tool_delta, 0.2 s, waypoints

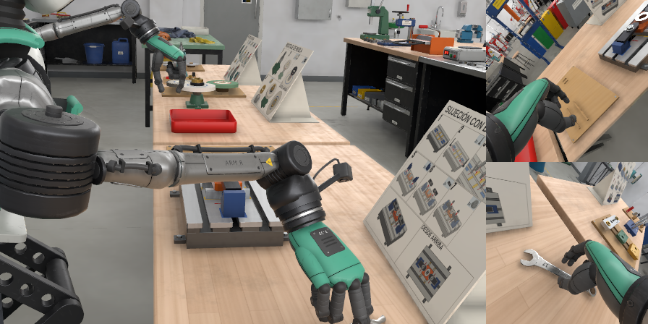R 142 418 705, 3 100 8, 60 4 -80, 31, tips 15 24 125, 24 69 125, 6 72 125, -10 41 65, -22 40 58. L -184 243 1550, 1 100 0, -99 1 12, 17, tips 15 -25 124, 15 -69 125, 6 -43 74, -10 -40 66, -21 -39 60. Base. Camera 437, 1 27 96, 100 -4 0

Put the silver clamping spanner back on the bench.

R503498463500500498499t499499500i500500500m500498500r500500502l500500500 L500500500500500500501t500500500i499501500m500500500r500500499l500500500 B500500500
